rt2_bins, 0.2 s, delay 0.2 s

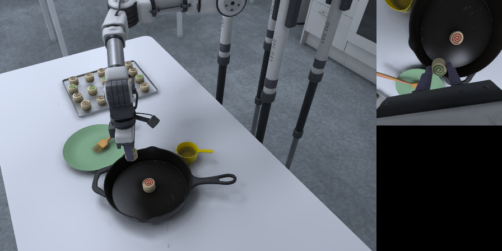R 738 236 858, -1 0 -100, 42 91 0, 36. Base. Camera 921 905 1590, -37 -63 -68, -87 50 0

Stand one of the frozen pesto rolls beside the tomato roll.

0 133 142 117 128 128 128 172 128 128 128
